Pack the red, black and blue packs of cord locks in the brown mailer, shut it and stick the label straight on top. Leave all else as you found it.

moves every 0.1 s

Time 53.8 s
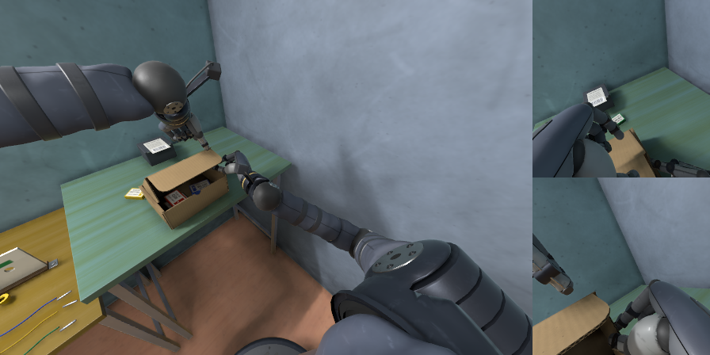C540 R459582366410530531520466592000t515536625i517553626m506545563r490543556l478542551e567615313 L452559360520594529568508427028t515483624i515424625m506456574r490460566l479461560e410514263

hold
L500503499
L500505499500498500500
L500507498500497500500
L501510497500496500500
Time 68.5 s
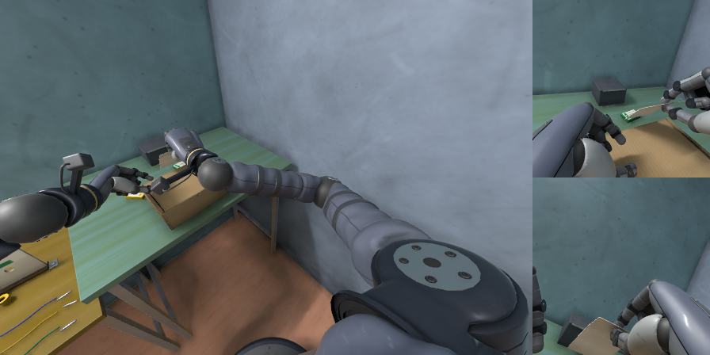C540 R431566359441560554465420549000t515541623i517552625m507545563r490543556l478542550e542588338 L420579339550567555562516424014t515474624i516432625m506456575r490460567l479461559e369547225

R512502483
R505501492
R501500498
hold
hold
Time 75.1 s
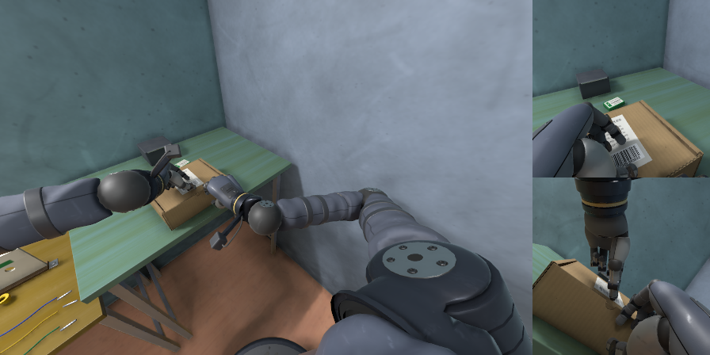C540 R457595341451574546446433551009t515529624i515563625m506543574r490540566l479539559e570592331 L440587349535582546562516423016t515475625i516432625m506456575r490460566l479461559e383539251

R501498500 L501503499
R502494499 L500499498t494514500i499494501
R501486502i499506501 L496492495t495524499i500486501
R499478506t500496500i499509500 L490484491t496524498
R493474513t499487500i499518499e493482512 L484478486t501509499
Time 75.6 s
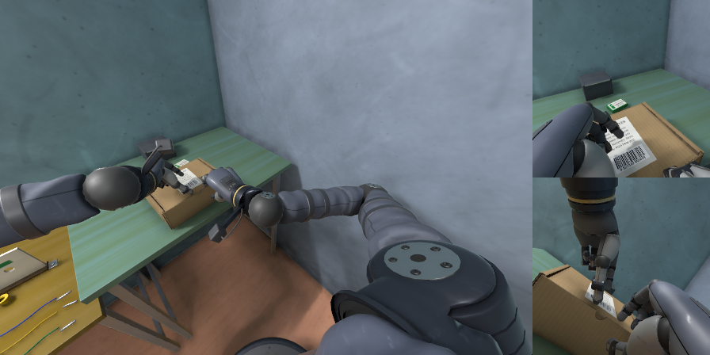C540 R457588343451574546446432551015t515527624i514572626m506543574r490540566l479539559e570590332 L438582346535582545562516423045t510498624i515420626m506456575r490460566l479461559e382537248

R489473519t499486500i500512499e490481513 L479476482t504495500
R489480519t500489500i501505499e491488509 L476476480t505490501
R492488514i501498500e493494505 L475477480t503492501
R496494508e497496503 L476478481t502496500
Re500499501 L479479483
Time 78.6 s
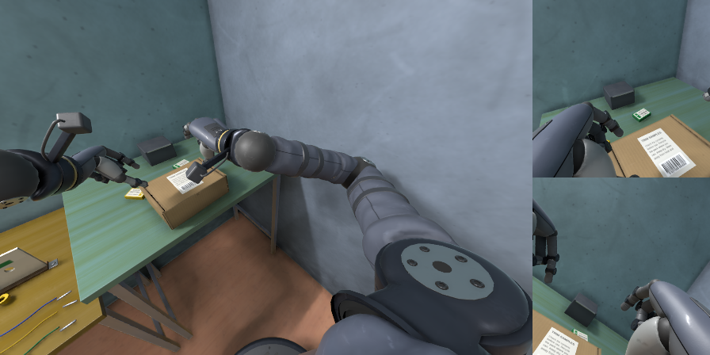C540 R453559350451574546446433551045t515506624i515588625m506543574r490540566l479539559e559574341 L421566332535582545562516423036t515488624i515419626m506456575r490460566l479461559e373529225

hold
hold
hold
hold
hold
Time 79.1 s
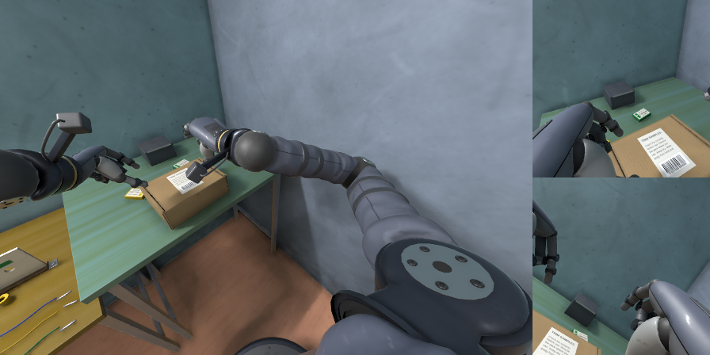C540 R453559350451574546446433551045t515506624i515588625m506543574r490540566l479539559e559574341 L421566332535582545562516423036t515488624i515419626m506456575r490460566l479461559e373529225

done
